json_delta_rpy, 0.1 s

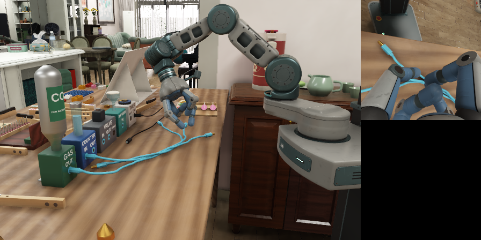R 447 -152 71, -32 47 -82, 84 54 -2, 19, tips 0 -14 158, 21 0 125, 0 24 158, 23 0 99. Base. Camera 616 820 380, -14 -95 -29, -99 15 0

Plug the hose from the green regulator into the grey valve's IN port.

{"arm": {"position": {"x": -3.6, "y": -2.6, "z": -0.6}, "rotation": {"roll": 0.4, "pitch": 0.5, "yaw": 4.2}}}
